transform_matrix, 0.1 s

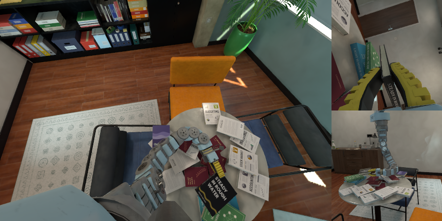R 402 -265 880, -38 -92 -2, -2 -1 100, 13. Base. Camera 260 40 1611, 26 26 -93, 70 -71 0
matrix: 0.923 -0.015 -0.383 0.402 -0.384 -0.012 -0.923 -0.265 0.010 1.000 -0.017 0.880; gripper: 0.013
base: 0.000 0.000 0.000

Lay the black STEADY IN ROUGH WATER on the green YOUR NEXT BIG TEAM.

matrix: 0.874 -0.017 -0.486 0.396 -0.486 -0.023 -0.873 -0.313 0.004 1.000 -0.028 0.876; gripper: 0.004
